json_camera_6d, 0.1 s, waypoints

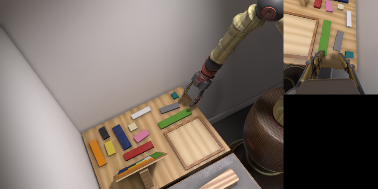R 270 26 1398, -33 66 67, -57 -71 42, 60. Base. Camera 1239, -14 -60 -79
{"arm": {"position": [0.270, 0.026, 1.398], "rotation": [-0.751, 0.253, -0.610, -0.575, -0.705, 0.415], "gripper": 0.060}, "base": [0.000, 0.000, 0.000]}

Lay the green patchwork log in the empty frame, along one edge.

{"arm": {"position": [0.204, 0.085, 1.383], "rotation": [-0.783, -0.194, -0.591, -0.409, -0.556, 0.724], "gripper": 0.060}, "base": [0.000, 0.000, -0.001]}
